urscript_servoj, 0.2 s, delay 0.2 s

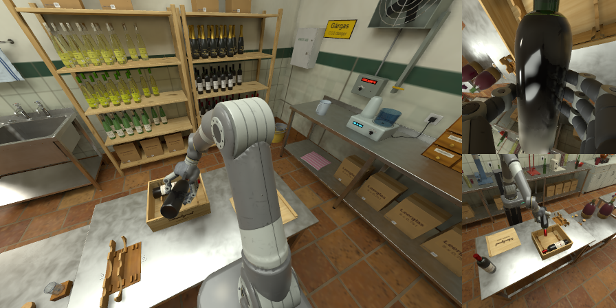R joints 2 23 6 110 16 69 80, 529 171 270, -12 52 -84, -49 -77 -41, 69, tips 0 -46 176, 30 47 178, 0 47 178, -30 47 178. Torso joints 863. Base. Camera 19 122 892, 70 -31 -64, -41 -91 0
servoj([0.0427, 0.3991, 0.1120, 1.9132, 0.2803, 1.2076, 1.4046])
rq_move(139)
set_thumb([0.000, -0.046, 0.176])
set_index([0.030, 0.047, 0.178])
set_middle([0.000, 0.047, 0.178])
set_ring([-0.030, 0.047, 0.178])
set_torso([0.863])
set_base([0.000, 0.000, 0.0000])

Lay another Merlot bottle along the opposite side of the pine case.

servoj([-0.1131, 0.4890, 0.0212, 1.7426, 0.0981, 1.3396, 1.8382])
rq_move(164)
set_thumb([0.000, -0.018, 0.169])
set_index([0.030, 0.028, 0.176])
set_middle([0.000, 0.028, 0.176])
set_ring([-0.030, 0.028, 0.176])
set_base([0.000, 0.000, -0.0002])
